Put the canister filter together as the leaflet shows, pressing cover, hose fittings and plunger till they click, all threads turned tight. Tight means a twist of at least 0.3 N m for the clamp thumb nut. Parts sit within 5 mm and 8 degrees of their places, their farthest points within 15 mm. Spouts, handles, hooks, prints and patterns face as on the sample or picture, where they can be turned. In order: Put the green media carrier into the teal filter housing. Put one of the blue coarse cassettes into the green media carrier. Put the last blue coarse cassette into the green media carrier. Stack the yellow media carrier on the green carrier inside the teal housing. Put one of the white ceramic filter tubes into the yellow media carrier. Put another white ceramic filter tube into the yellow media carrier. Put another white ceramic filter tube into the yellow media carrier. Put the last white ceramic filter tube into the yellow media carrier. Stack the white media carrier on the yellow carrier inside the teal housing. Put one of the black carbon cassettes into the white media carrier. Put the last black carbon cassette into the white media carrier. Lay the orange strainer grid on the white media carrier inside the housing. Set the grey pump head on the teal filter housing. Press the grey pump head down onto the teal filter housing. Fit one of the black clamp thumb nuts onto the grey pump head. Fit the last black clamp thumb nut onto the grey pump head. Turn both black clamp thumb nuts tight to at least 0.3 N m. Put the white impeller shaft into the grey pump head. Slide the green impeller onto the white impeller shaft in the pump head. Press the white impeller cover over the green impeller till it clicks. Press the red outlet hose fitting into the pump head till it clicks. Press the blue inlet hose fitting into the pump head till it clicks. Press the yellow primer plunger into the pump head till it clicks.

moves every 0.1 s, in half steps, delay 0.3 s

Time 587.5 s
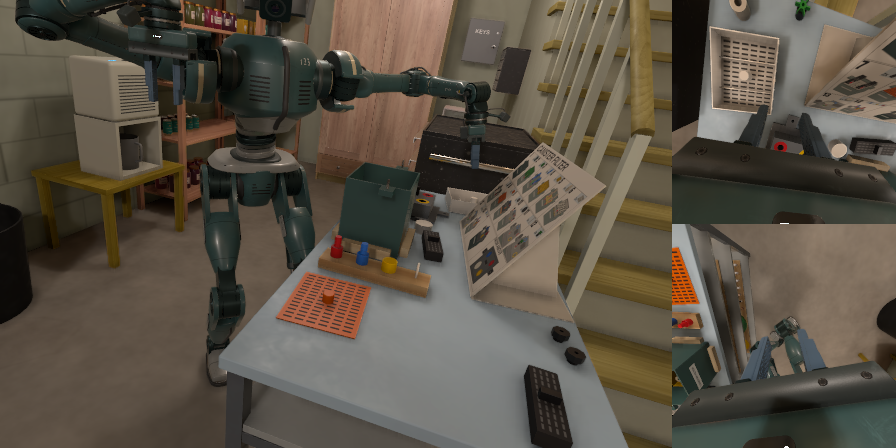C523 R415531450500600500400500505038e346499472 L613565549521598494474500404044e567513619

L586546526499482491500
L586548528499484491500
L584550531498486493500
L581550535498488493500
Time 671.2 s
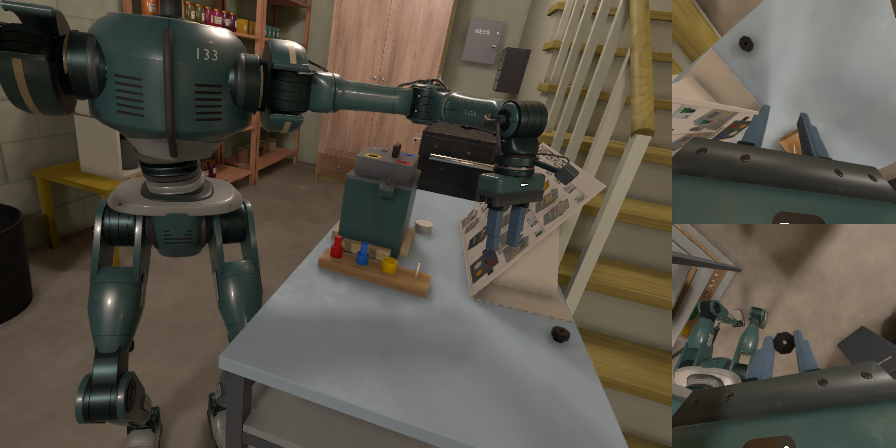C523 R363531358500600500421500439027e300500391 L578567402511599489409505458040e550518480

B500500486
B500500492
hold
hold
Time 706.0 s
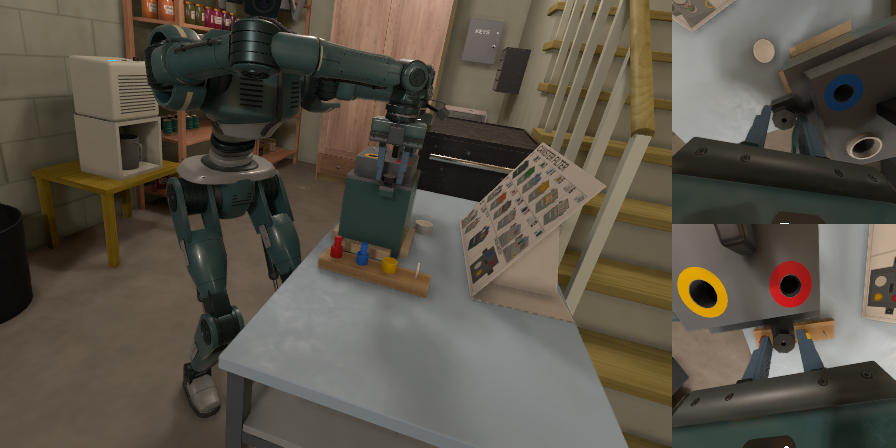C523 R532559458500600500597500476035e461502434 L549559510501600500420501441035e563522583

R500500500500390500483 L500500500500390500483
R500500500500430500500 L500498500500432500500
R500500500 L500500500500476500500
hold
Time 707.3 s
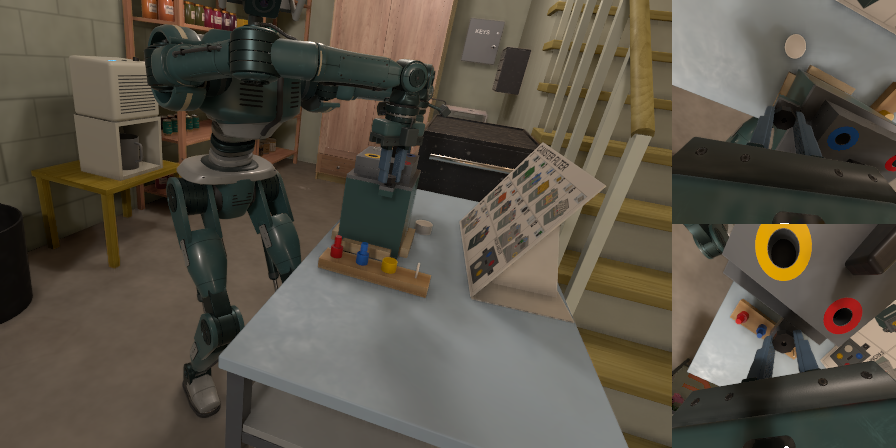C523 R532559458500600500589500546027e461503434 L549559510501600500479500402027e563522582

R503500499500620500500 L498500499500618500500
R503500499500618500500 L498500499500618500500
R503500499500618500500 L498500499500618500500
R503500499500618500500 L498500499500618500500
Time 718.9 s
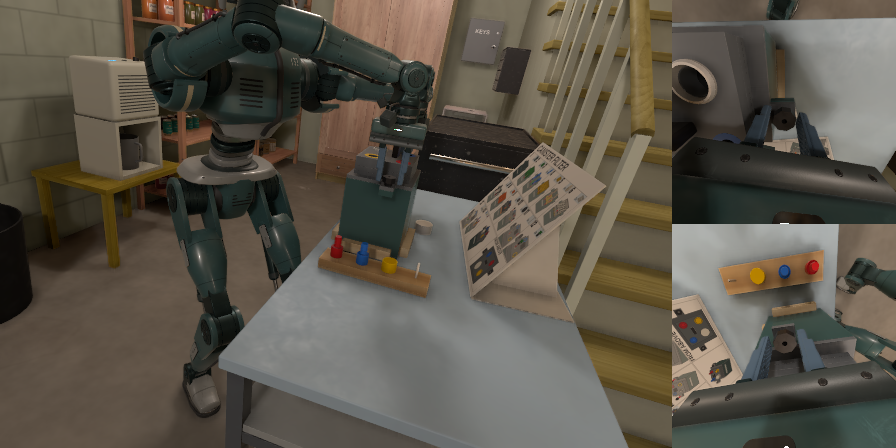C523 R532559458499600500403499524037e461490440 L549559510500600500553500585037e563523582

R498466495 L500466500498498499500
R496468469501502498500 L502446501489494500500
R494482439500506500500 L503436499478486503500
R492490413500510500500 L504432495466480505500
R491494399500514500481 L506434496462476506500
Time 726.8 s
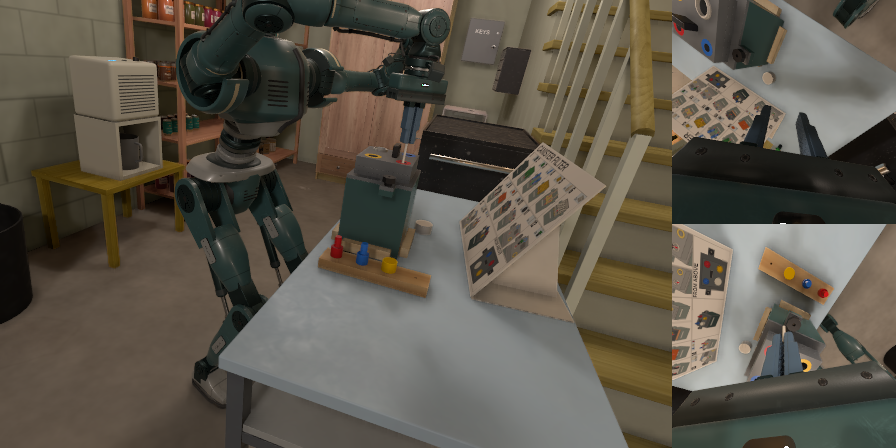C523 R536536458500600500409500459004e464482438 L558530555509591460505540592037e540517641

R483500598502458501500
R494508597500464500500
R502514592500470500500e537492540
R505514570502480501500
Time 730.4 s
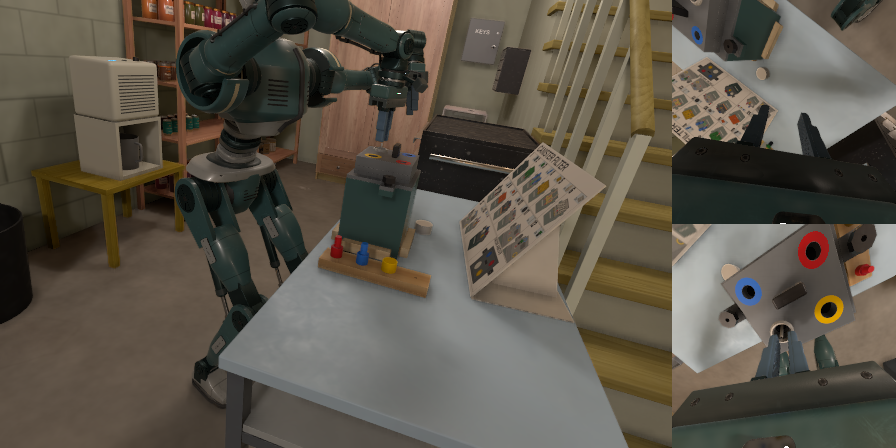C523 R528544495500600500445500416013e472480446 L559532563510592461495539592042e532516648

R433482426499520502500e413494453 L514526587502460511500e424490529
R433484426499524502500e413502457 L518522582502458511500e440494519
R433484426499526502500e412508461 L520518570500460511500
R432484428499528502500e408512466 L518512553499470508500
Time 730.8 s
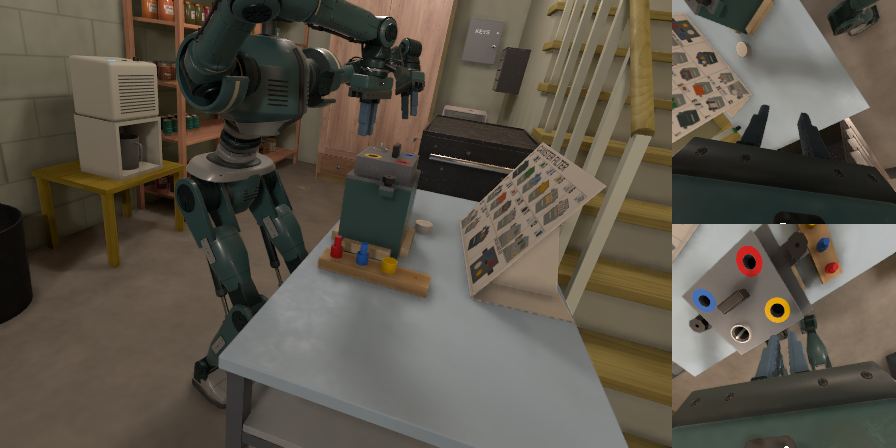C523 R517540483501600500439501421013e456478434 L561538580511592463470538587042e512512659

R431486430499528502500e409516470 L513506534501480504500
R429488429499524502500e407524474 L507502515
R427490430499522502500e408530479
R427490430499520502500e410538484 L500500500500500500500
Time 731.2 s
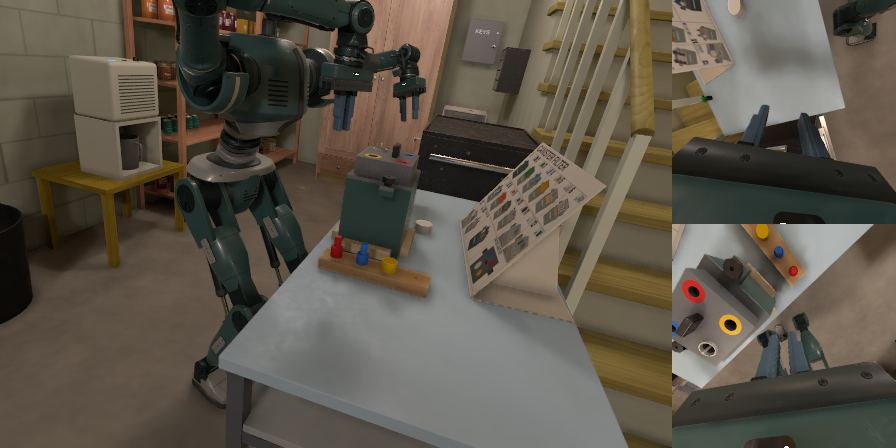C523 R500536464501600500424501435013e436480426 L565542598514593467441534573042e502511663

R427490430499516502500e413542489
R429490435499510502500
R437492442499506502500
R453494454
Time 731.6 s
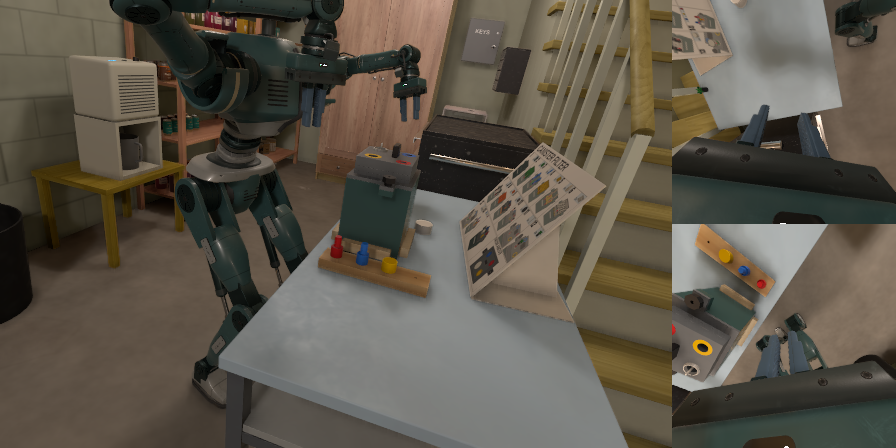C523 R484533449500600500414500450013e415487421 L566543600515594468438534571042e501510663

R470496471
R486496485
R496498494
hold
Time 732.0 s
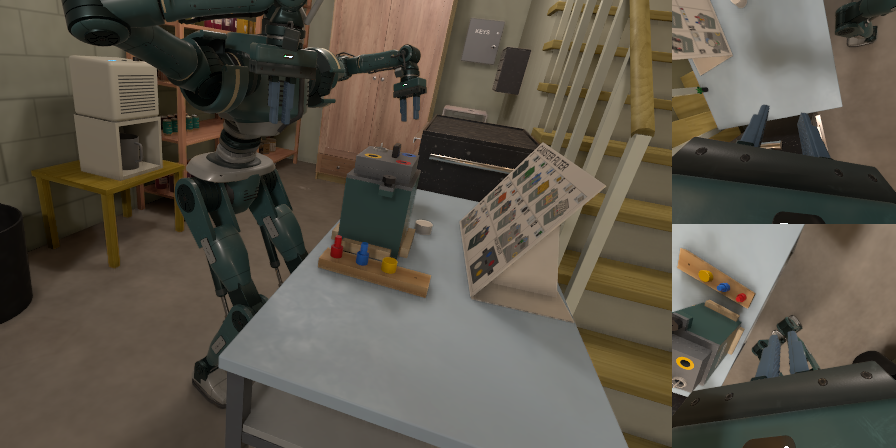C523 R472532438500600500411500455013e400496420 L566543600515594468438534571042e501510663

hold
B500500497
B498502489
B496505478
B495508467
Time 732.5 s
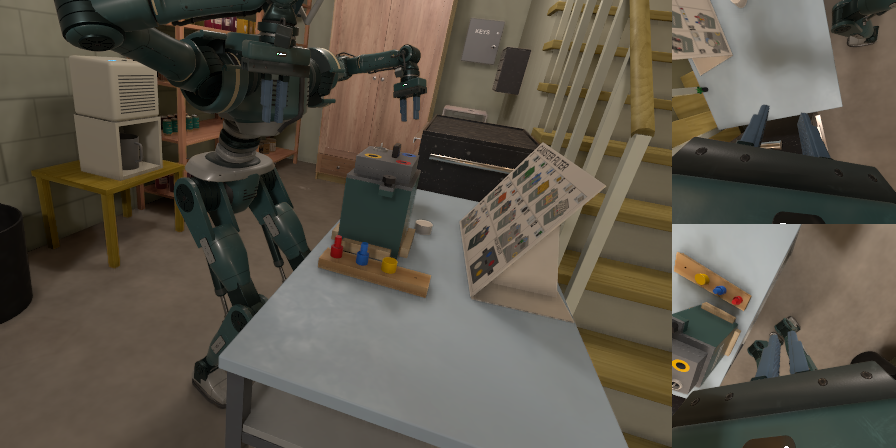C523 R469531435499600500411500454013e399497420 L566543600515594468438534571042e501510663

B493510457
B492512447
B491514439
B490516433
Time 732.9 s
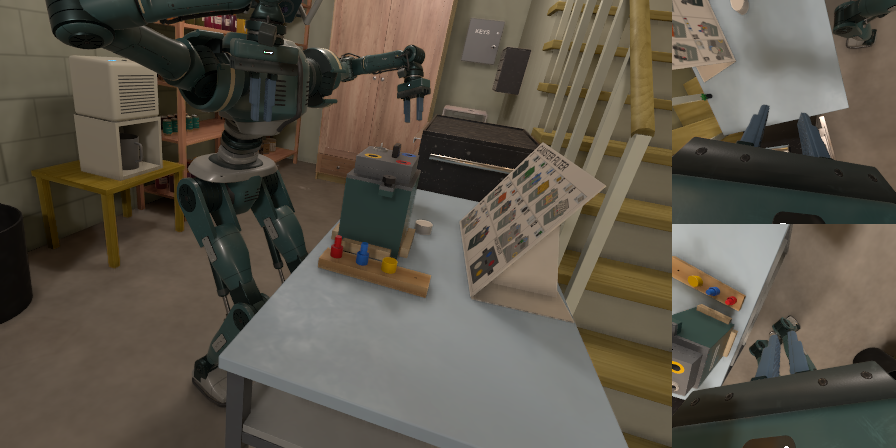C523 R462531436499600500408499460013e391497425 L569542594513594467442534574042e508510661

B489517428
B488518424
B488518423
B489518424
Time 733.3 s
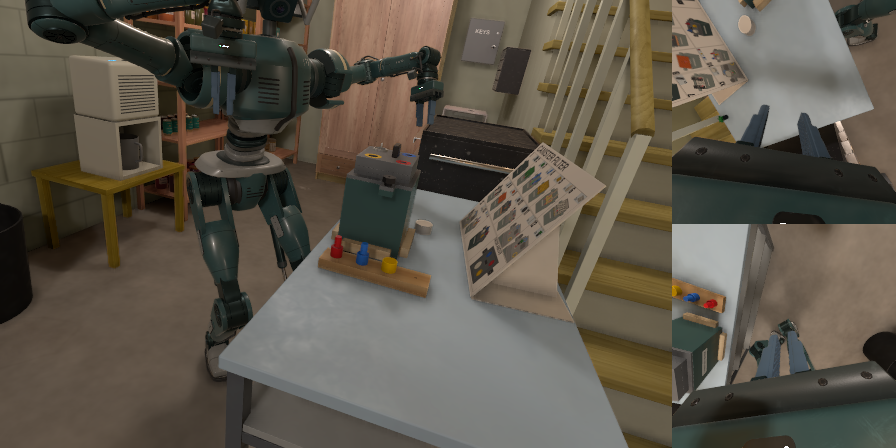C523 R442531441499600500403500477013e370497444 L576543578506594466457534584042e528510655

B489517425
B489516429
B490515434
B491514441
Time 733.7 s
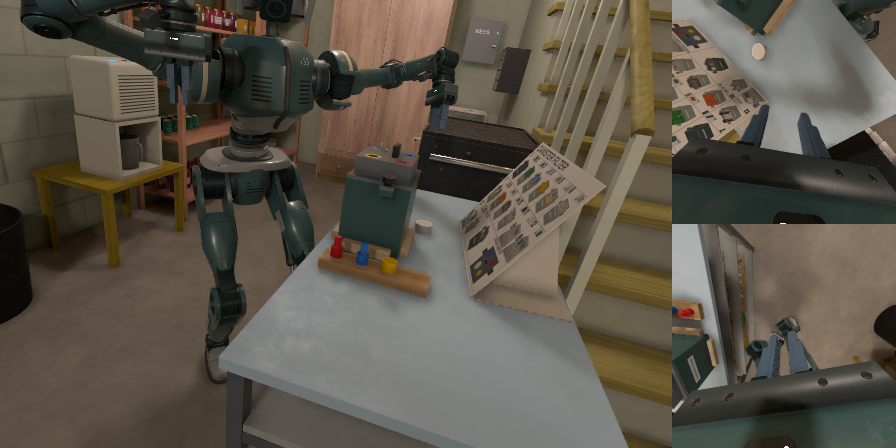C523 R418531454500600500400500500013e349497472 L580542556498594465477534591042e551510641

B493512450
B494509459
B495507469
B497504480
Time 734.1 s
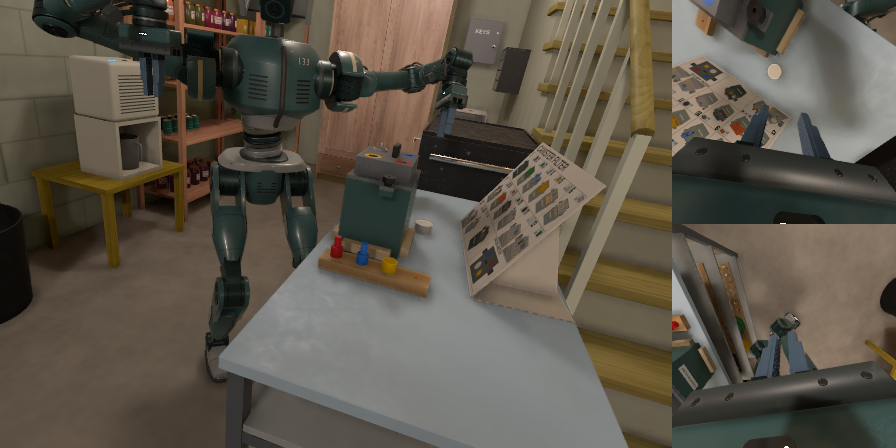C523 R400531469500600500402500521013e336497501 L579543535491594466496534594042e568510625

B499502492
hold
hold
hold
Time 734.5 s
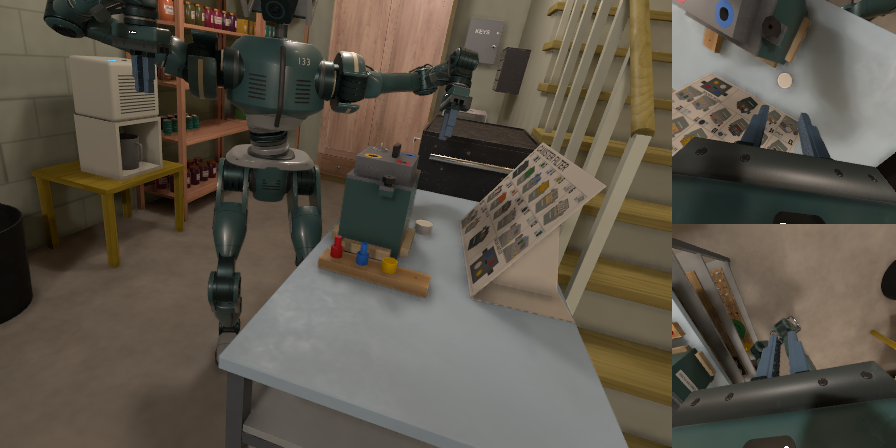C523 R393531477500600500405500530013e332497516 L577543526488594467506534594042e576510616

hold
L518508508501492503500
L540518518503480503500
L562530528504468506500
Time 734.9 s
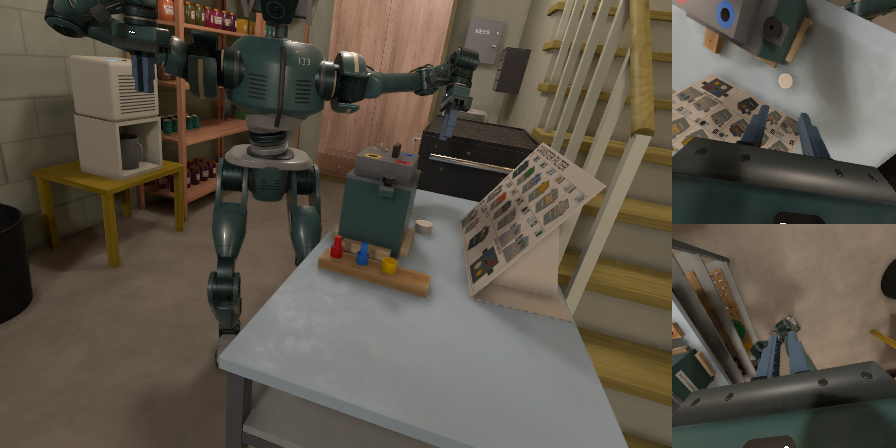C523 R393531477500600500405499530013e332497516 L578543525488594467506534594042e576510616

L577538533506458508500
L582542537506450508500
L579540536506446508500
L575538534505444510500e496500505
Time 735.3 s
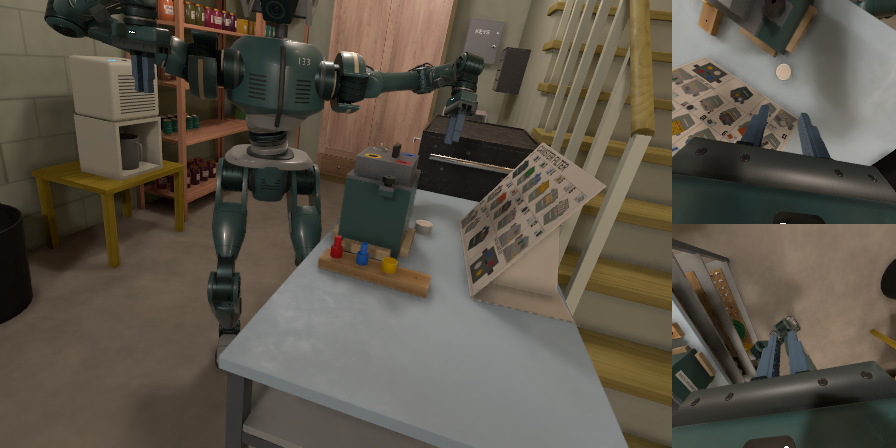C523 R393531477500600500405499530013e332497516 L585546529490594467492532594042e574509619

L572538531503440510500
L567536527503438510500
L563534526503438510500
L562534522501438509500
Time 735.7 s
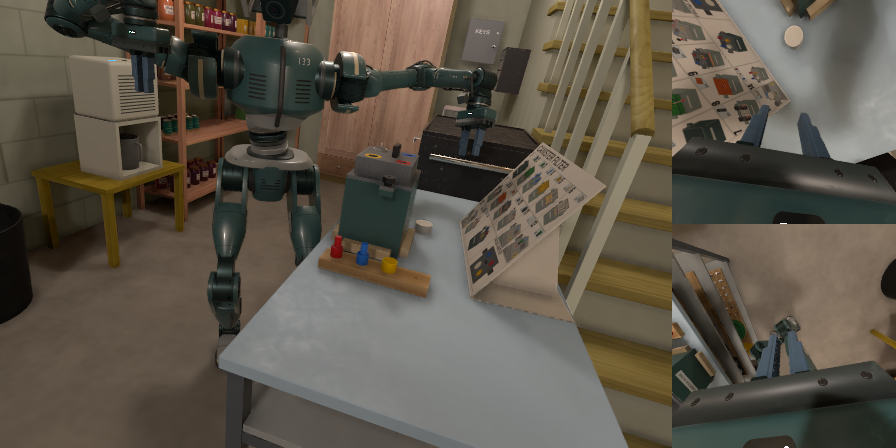C523 R392531477500600500405500530013e332497516 L603555536495595468453526585042e572508621

L564534518499438508500
L563536513499438508500
L562538511497438508500
L563538507495436509500e516512478
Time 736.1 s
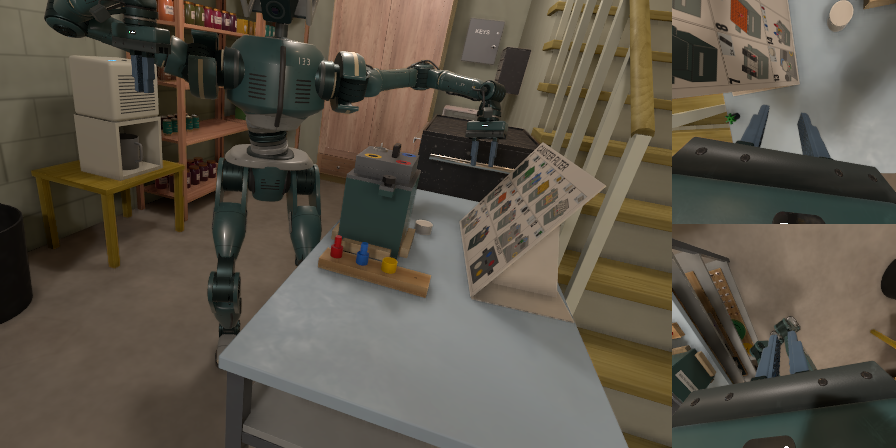C523 R392531477500600500405499530013e332497516 L617563542502595470418519554042e572506620

L564540503495438509500
L568542494495438507500
L570546488494440506500
L570550480492444506500
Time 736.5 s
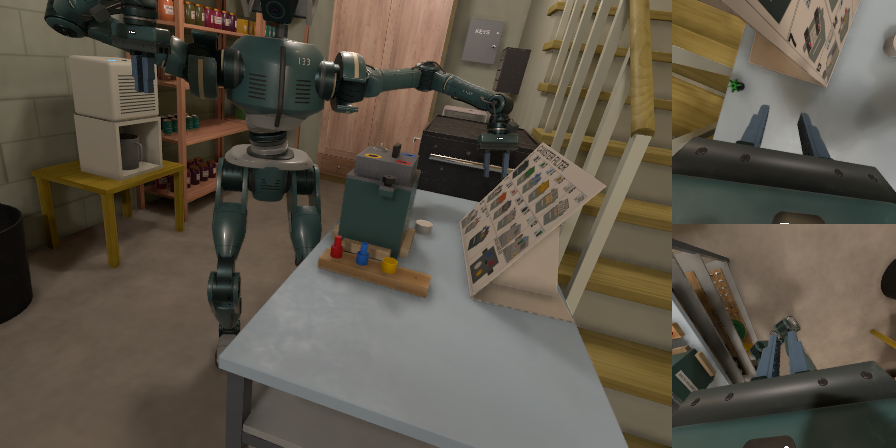C523 R392531477500600500405500530013e332497516 L631571544510595471401513509042e575507616

L571554472492446506500
L569554465492452506500
L567552466494458506500
L552540473495470502500
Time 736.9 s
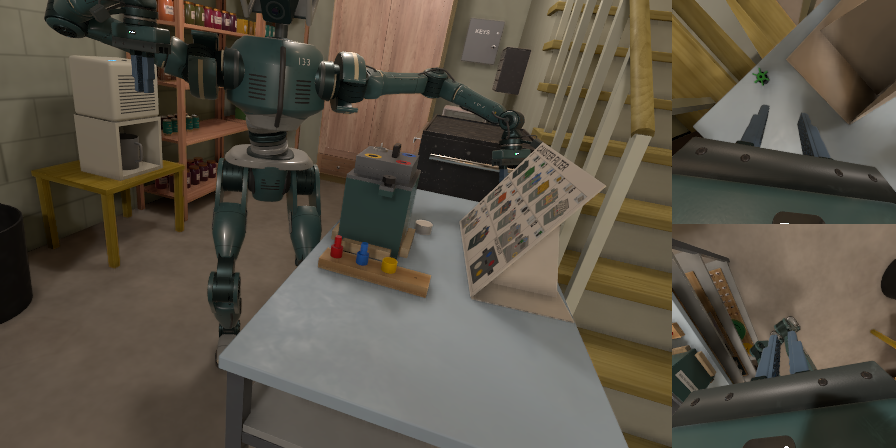C523 R392531477500600500405500530013e332498516 L646582542517595472407506464042e582511605

L534526482496480501500
L516512491
hold
hold
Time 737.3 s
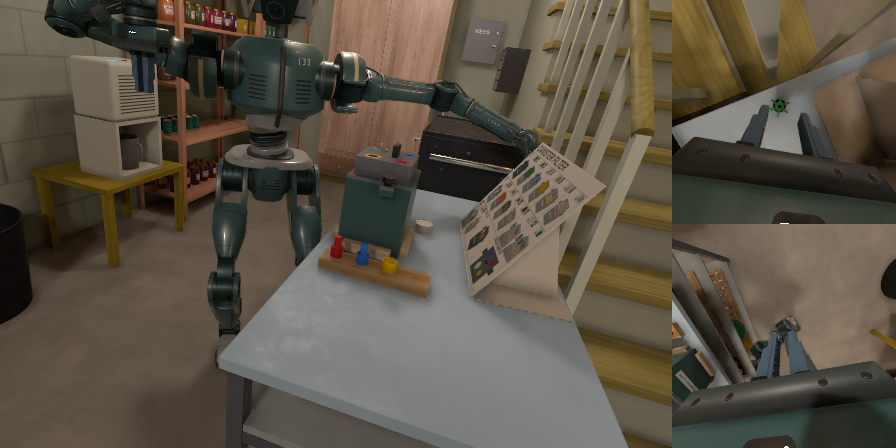C523 R393531477500600500405499530013e332498516 L660592535521594474422500437042e587519588

hold
L502510501
L501522503
L500524500
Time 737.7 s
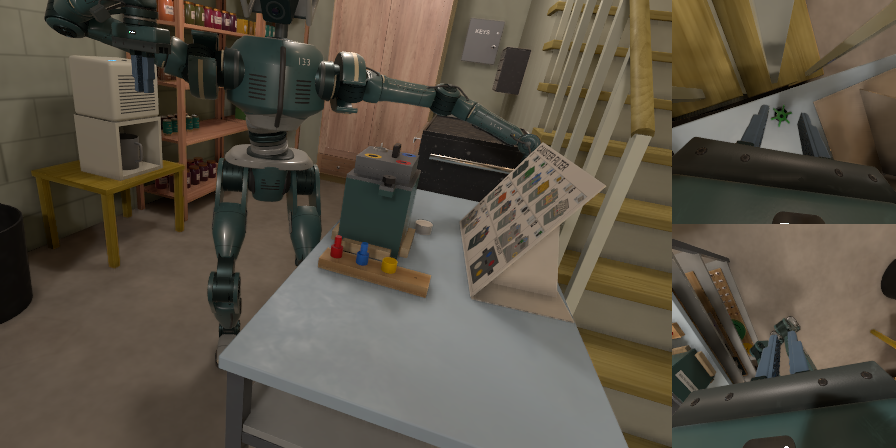C523 R393531477500600500405499530013e332498516 L662594534522594474425499434042e587521585

L500518500
L500510500
hold
hold
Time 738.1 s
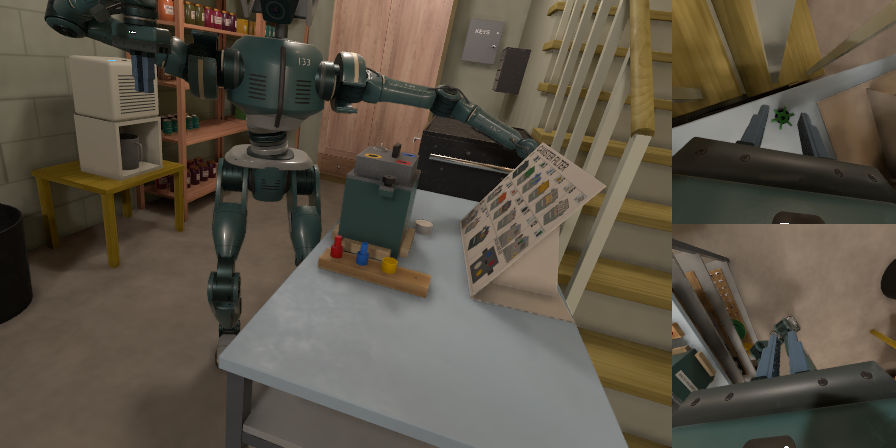C523 R393531477500600500405499530013e332498516 L662598534522594473425499434042e587522584

L500500500500500500483
hold
hold
hold
hold
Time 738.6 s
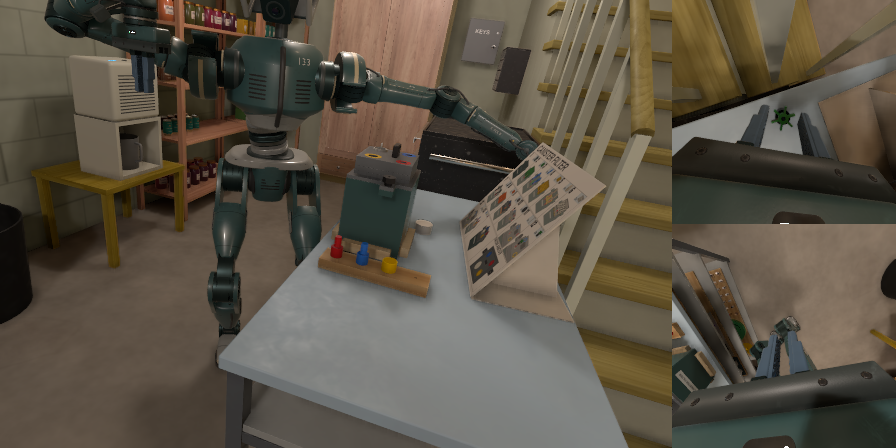C523 R393531477500600500405499530013e332497516 L662599534522594474425499434039e587523583

L500500500500500500495
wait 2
L500482500
L498460499
L494432500500508500500
L487414502500518500500
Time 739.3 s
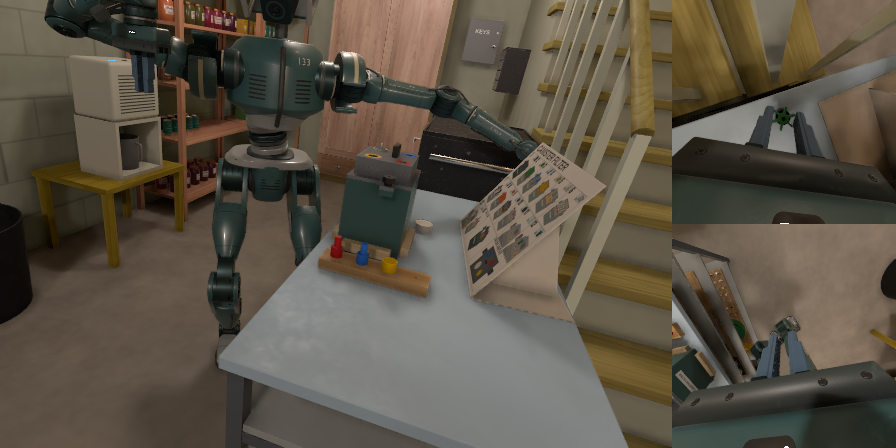C523 R393531477500600500405499530013e332497516 L662599534522594473425499434029e587523583

L473404505500524500500
L456404506500528500500
L438414508500532500500e482478564
L423424509499534502500e477486566
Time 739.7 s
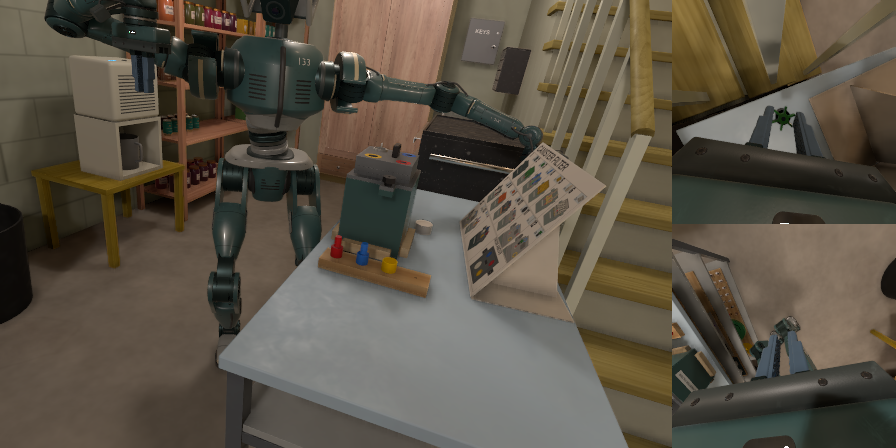C523 R393531477500600500405499530013e332497516 L661585534521594472421499439029e587519589

L411438512499536502500
L404448513501540503500
L400458514501544503500
L399466511499548502500
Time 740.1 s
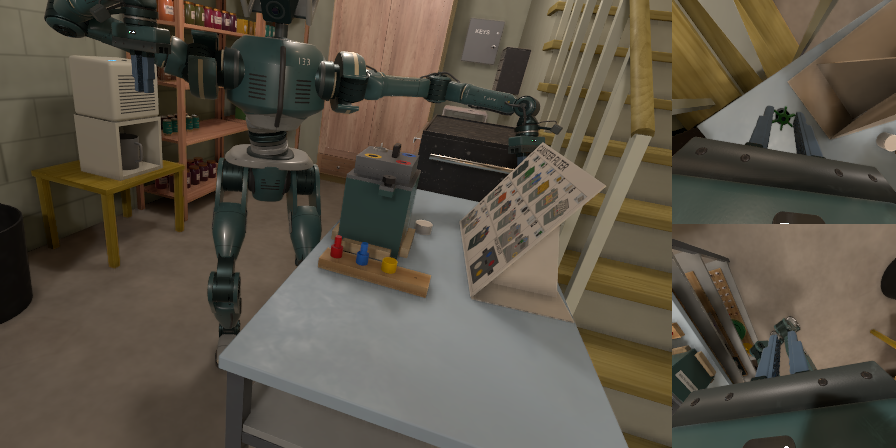C523 R393531477499600500405499530013e332497516 L648566536514594468409500459029e583514603

L397472504499550502500
L396476496499550502500e482504528
L398478484499552502500
L402480472499552502500
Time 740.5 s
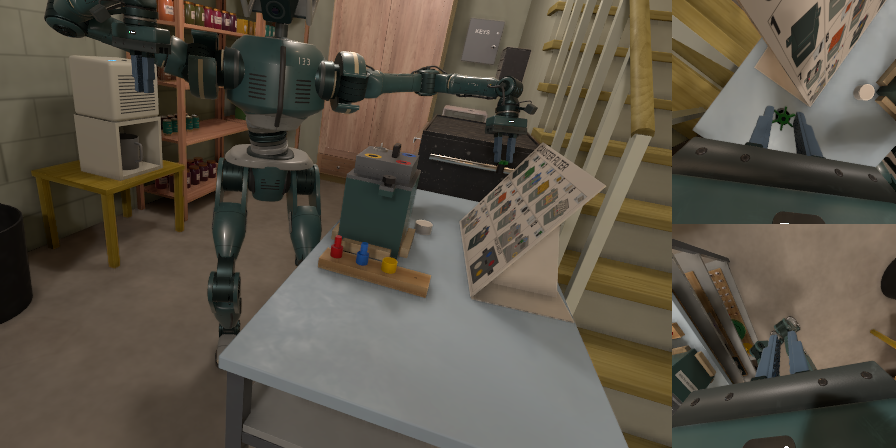C523 R393531477499600500405499530013e332497516 L627556540504594466401500490029e576510616

L406482461501552503500
L406482455501554503500
L409482451499552502500
L409482451499550502500e528514457
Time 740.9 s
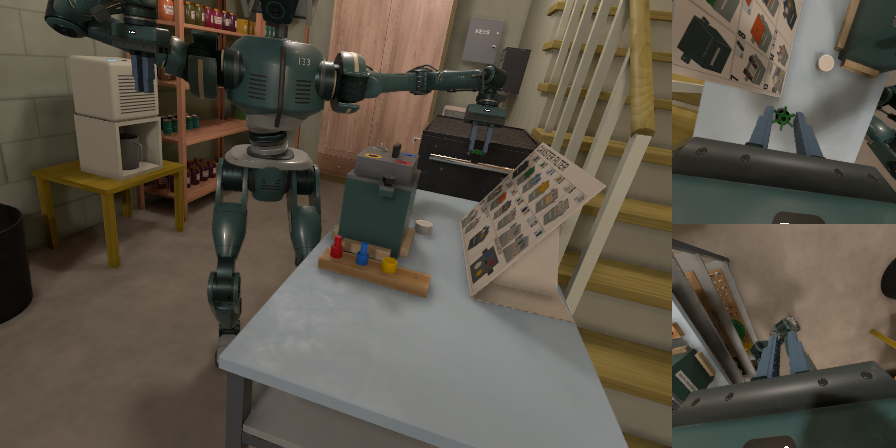C523 R393531477500600500405499530013e332497516 L605551537491594466404501528029e573511620

L410482450499550502500e532516445
L410482450499548502500e531514441
L410482450500544500500
L408480449500540500500
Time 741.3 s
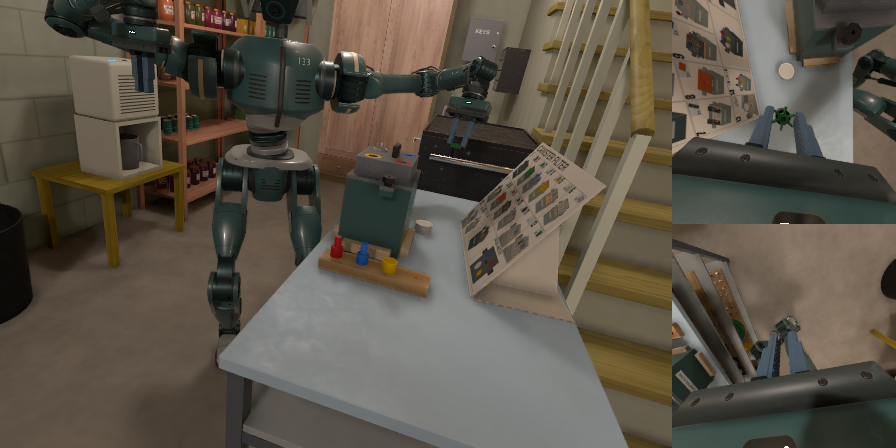C523 R392531477500600500405499530013e332497516 L585546527479594473422500563029e578512613

L406480448499536502500
L406480448499534502500
L408480449500532500500
L408480447500530500500
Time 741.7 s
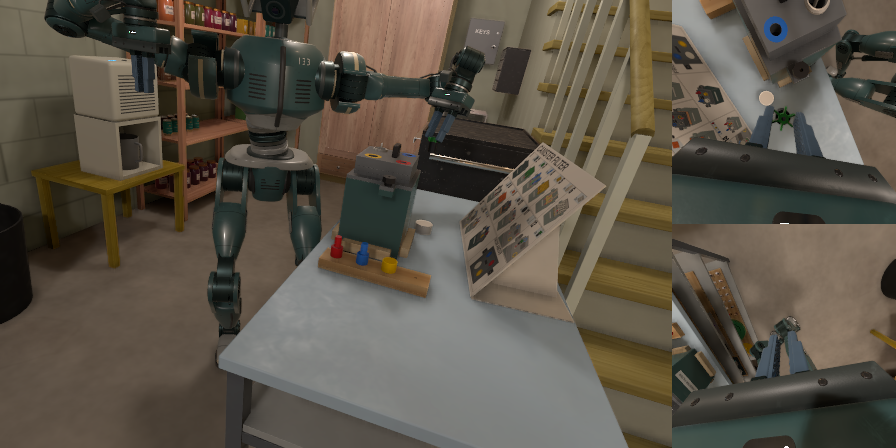C523 R393531477499600500405499530013e332497516 L567543517472594481445500583029e585515597

L410482448499524502500
Re500500500 L417484452499518502500e491498399
L437486463500510500500
L457490477
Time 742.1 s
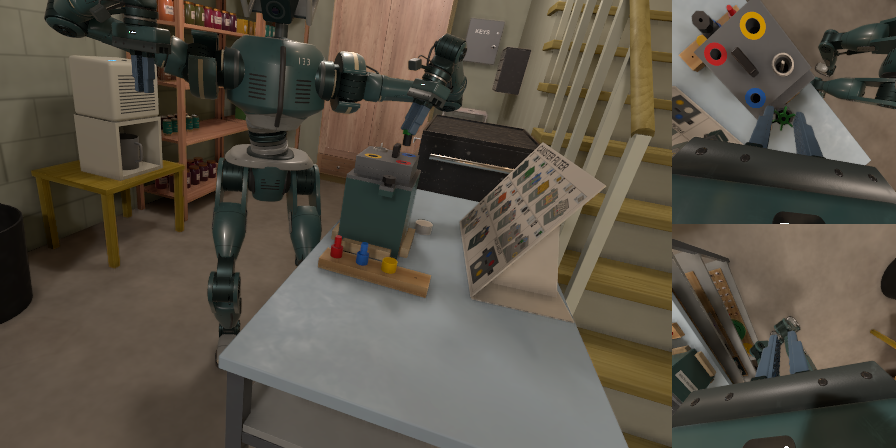C523 R393531477499600500405499530013e332497516 L544538505468594490470500596029e588517574

L479496488
hold
hold
hold
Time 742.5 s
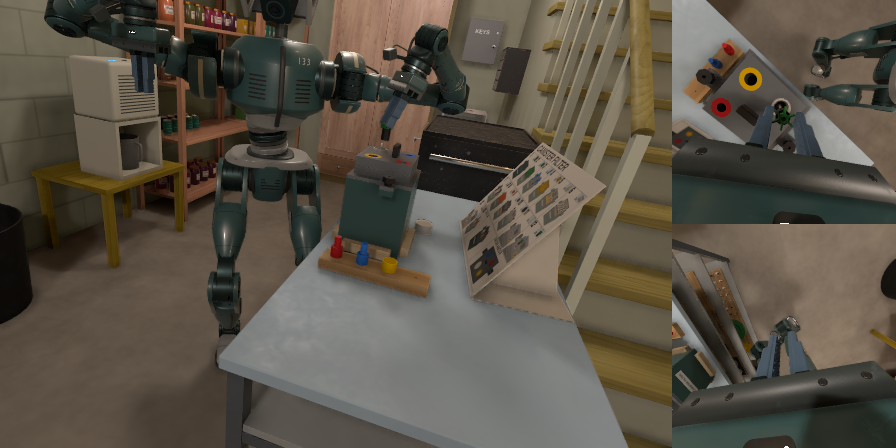C523 R392531477499600500405499530013e332497516 L530535496467594493479500598029e586517556

hold
L500510500
L499520502
L499526502
L500532500
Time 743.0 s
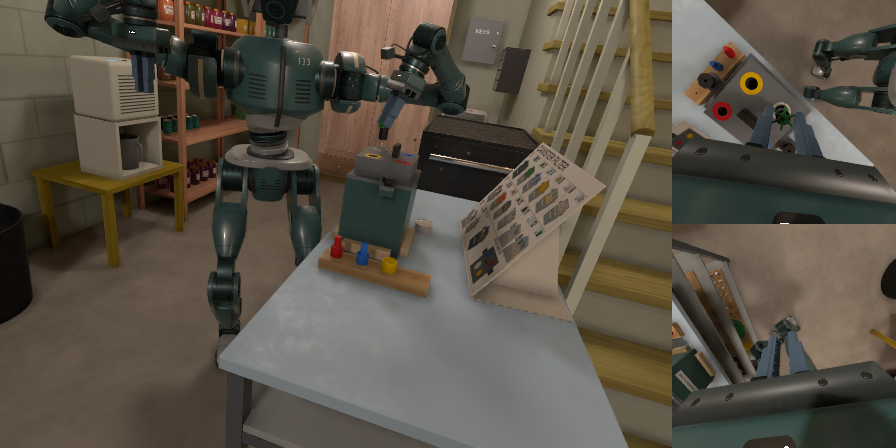C523 R393531477500600500405499530013e332497516 L529535496467594493479500598029e586517556

L500538500
L502540501
L500532500
L500522500
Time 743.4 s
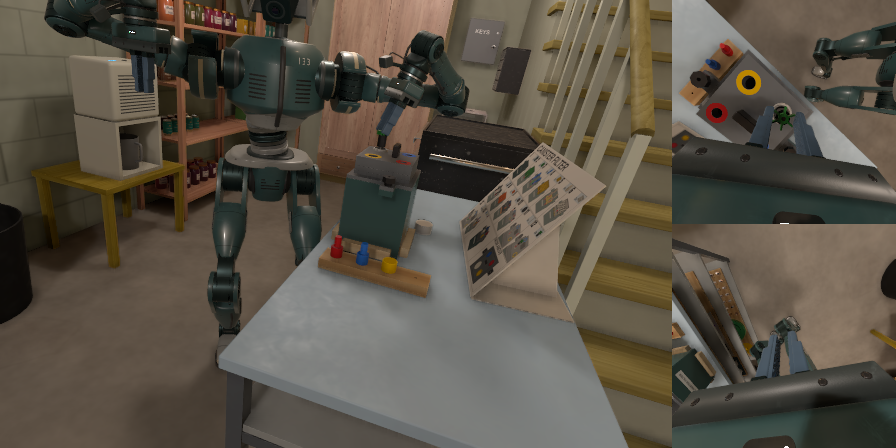C523 R393531477500600500405499530013e332497516 L529540496467594493479500598029e586519557

L500512500
hold
hold
L500490500
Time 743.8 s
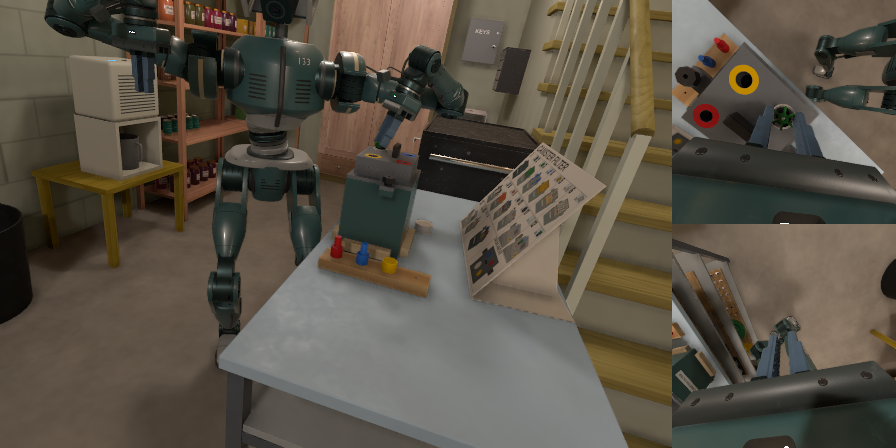C523 R393531477500600500405499530013e332497516 L529547496467594493479500598029e587521560

L500480500
L500482500
hold
hold
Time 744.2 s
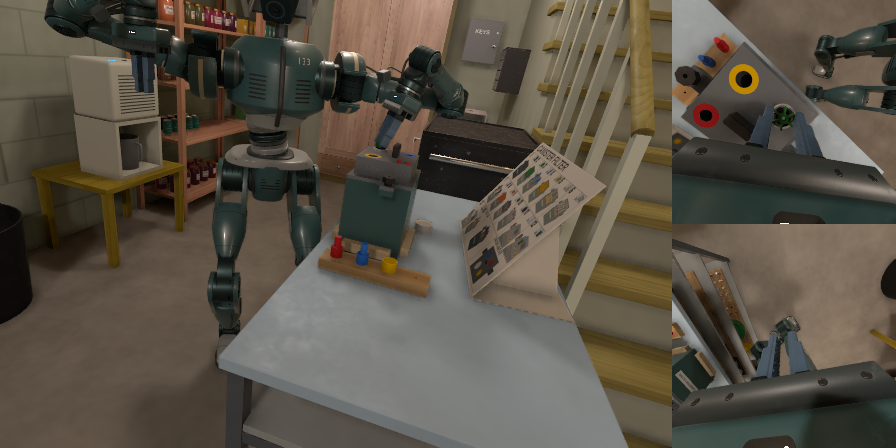C523 R393531477500600500405499530013e332497516 L529546496467594493479500598029e587521560

hold
L500506500499500502500
L500514500
L500516500
L500514500
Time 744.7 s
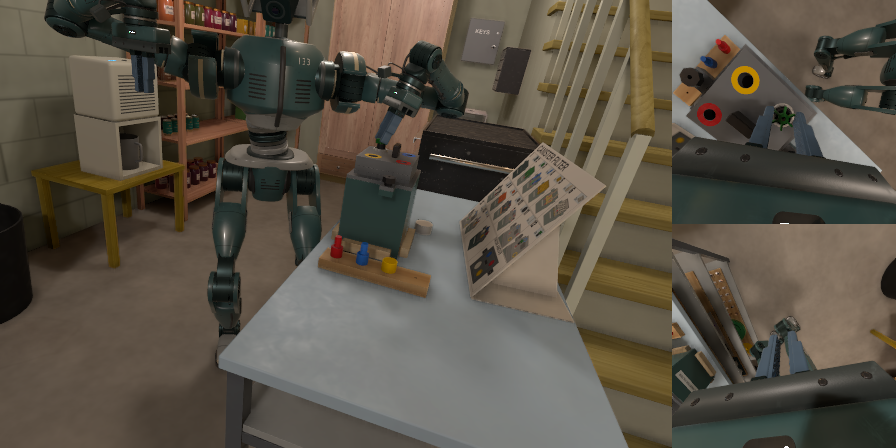C523 R393531477500600500405499530013e332497516 L529545496467594493479500598029e586520559

hold
hold
hold
L500496500
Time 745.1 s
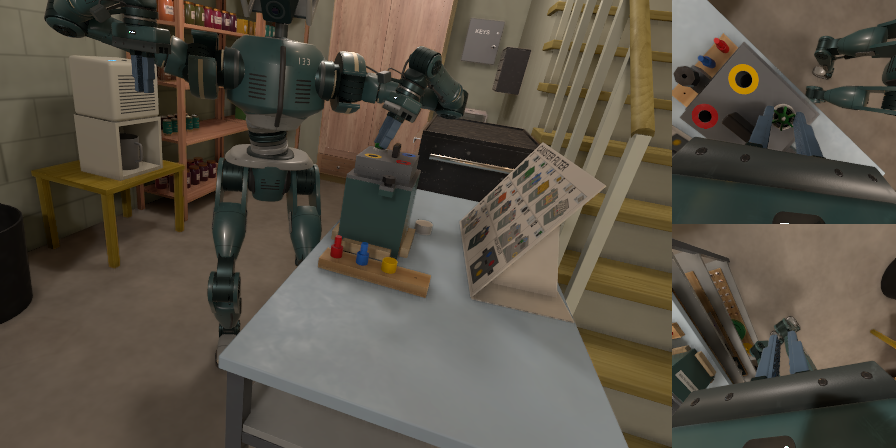C523 R392531477500600500405499530013e332497516 L529547496466594492479500598029e587521560

L500490500
L500484500
L500486500
L500492500
hold
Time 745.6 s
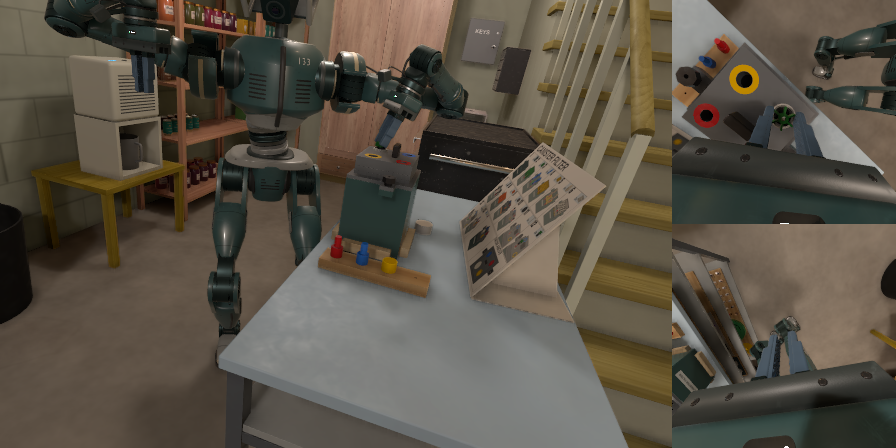C523 R393531477500600500405499530013e332497516 L529546496466594493479500598029e587521560

hold
hold
L500506500
L500512500
L500516500
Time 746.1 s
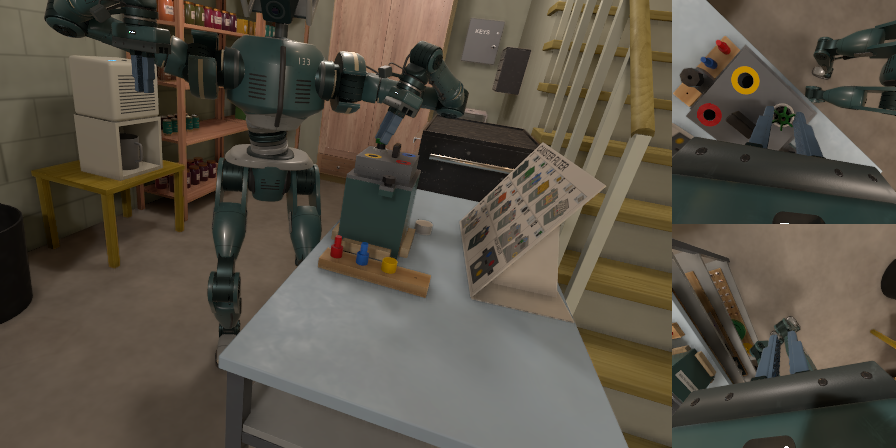C523 R393531477500600500405499530013e332497516 L529545496466594493479500598029e587520559

L500514500
L500508500
hold
hold
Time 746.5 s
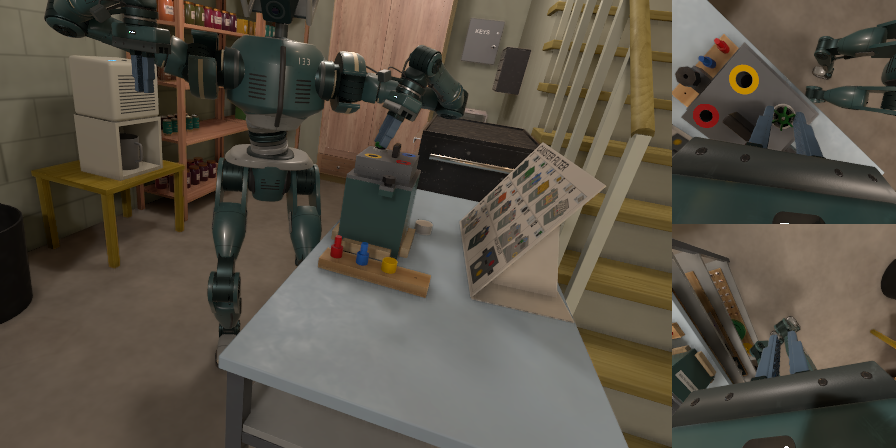C523 R393531477500600500405499530013e332497516 L529547496466594493479500598029e587521560

L500490500
L500480500
L500482500
hold
hold
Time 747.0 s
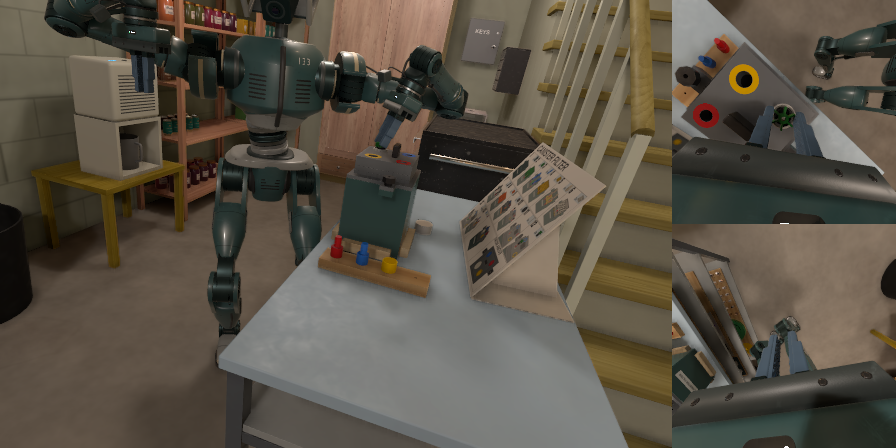C523 R393531477500600500405499530013e332497516 L529546496466594493479500598029e587521560

hold
L500508500
L500514500
L500514500
L500512500
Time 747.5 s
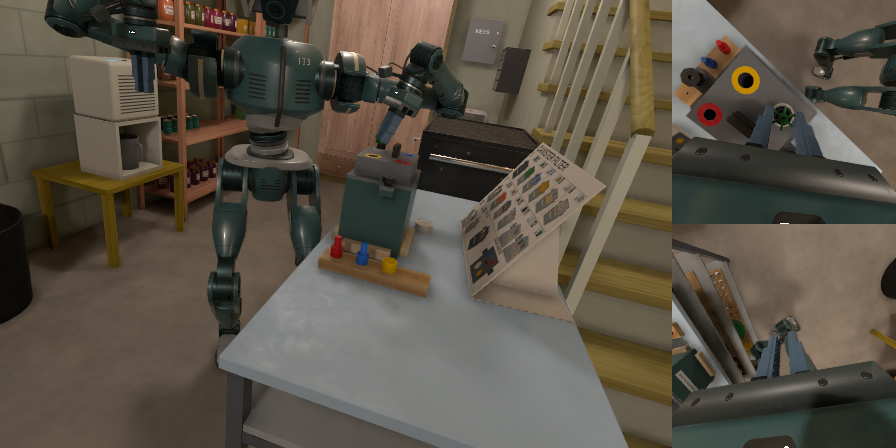C523 R393531477500600500405499530013e332497516 L529544496466594493479500598029e586520559

L499508502
hold
hold
hold
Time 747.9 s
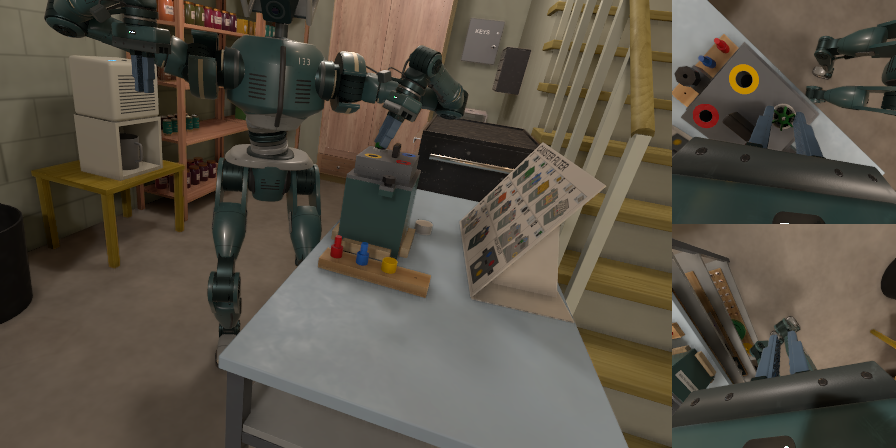C523 R393531477500600500405499530013e332497516 L529547496466594493479500598029e587521560

L500502500500500500510
L500502500500500500507
hold
hold
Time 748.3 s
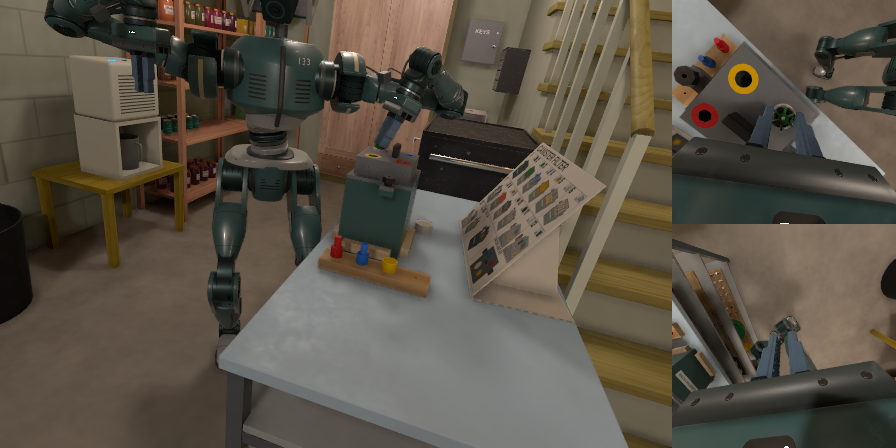C523 R392531477500600500405499530013e332497516 L529547496466594492479500598030e587521560

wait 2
L500484500
L502466501
L511454504
L525456507
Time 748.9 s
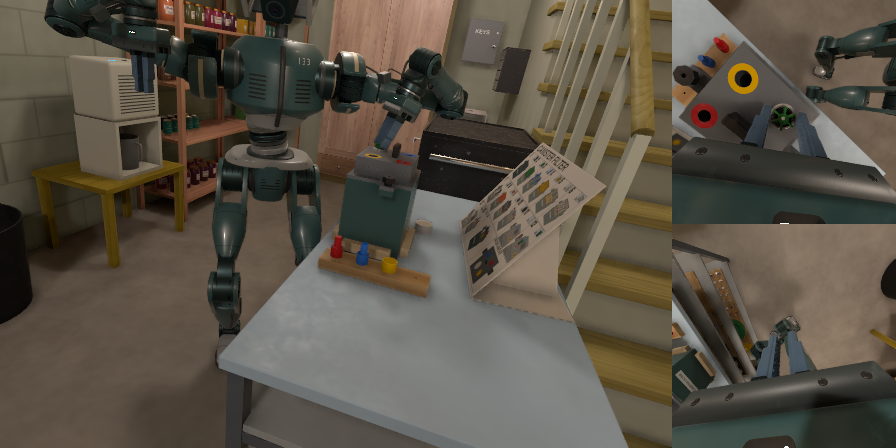C523 R393531477500600500405499530013e332497516 L529548496466594492479500598036e587521560

L554478516503494499500
L579506523506488496524
L593526526509480493500
L595538525510474491500
